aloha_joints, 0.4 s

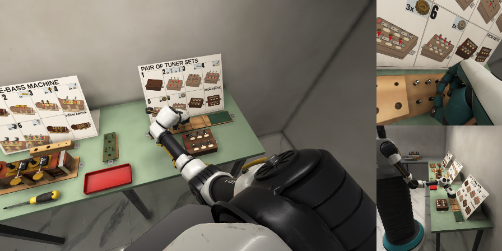R joints 20 4 66 -32 -68 67, 523 -358 39, 2 -3 -100, 49 -87 4, 0, tips 18 35 106, 19 54 108, 7 44 68, -10 40 61, -21 40 55. Torso joints 451. Base. Head -38 52. Camera 52 -50 747, 49 -38 -78, -62 -79 0
[0.356, 0.071, 1.152, -0.557, -1.189, 1.175, 0.00, 0.018, 0.035, 0.106, 0.019, 0.054, 0.108, 0.007, 0.044, 0.068, -0.010, 0.040, 0.061, -0.021, 0.040, 0.055, 0.451, 0.000, 0.000, 0.000, -0.666, 0.899]

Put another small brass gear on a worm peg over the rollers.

[0.038, 0.215, 1.639, -0.217, -1.166, 0.736, 0.00, 0.018, 0.038, 0.105, 0.020, 0.050, 0.106, 0.007, 0.044, 0.065, -0.010, 0.041, 0.059, -0.021, 0.041, 0.053, 0.451, 0.000, 0.000, 0.000, -0.666, 0.899]
